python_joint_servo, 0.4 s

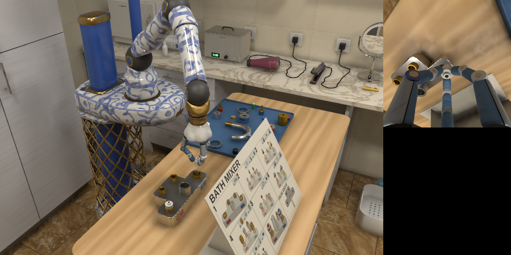R joints 12 41 -26 97 23 48 -69, 480 -249 98, -1 1 -100, 93 36 0, 19, tips 0 -18 146, 14 9 146, -15 8 146. Torso joints 591. Base. Camera 959 -1096 810, -44 74 -52, 86 50 -2
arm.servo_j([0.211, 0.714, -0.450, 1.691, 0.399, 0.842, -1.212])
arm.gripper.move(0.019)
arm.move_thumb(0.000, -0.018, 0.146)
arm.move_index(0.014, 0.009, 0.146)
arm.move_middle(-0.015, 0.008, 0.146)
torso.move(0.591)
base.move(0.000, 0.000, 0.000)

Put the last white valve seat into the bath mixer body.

arm.servo_j([0.264, 0.766, -0.438, 1.623, 0.406, 0.851, -1.240])
arm.gripper.move(0.004)
arm.move_thumb(0.000, -0.006, 0.140)
arm.move_index(0.000, 0.000, 0.138)
arm.move_middle(-0.001, -0.001, 0.138)
